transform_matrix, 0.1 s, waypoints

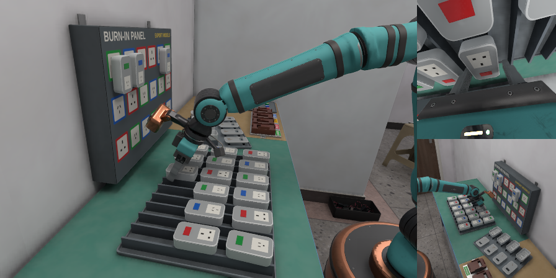R 838 -243 49, 38 -19 -91, 43 90 0, 68. Camera 926 427 437, -25 -89 -39, -97 25 4
matrix: -0.816 0.432 0.383 0.838 0.391 0.902 -0.185 -0.243 -0.425 -0.002 -0.905 0.049; gripper: 0.068

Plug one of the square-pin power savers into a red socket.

matrix: -0.821 0.428 0.378 0.838 0.387 0.904 -0.183 -0.243 -0.420 -0.004 -0.908 0.050
